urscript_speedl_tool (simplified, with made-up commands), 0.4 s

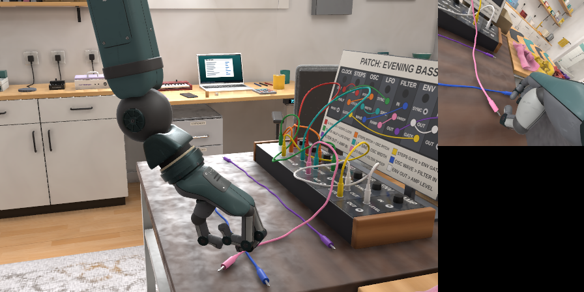R 12 331 575, 1 100 4, 95 0 -30, 8, tips 18 31 107, 18 64 108, 6 44 74. Camera 1188, 0 28 96, 100 1 0

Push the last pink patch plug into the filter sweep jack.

speedl(in_tool([0.048, -0.005, 0.068, 0.01, 0.00, -0.11]), a=5)
rq_move(234)
set_thumb([0.000, 0.000, 0.000])
set_index([0.000, 0.000, 0.000])
set_middle([0.000, 0.000, 0.000])
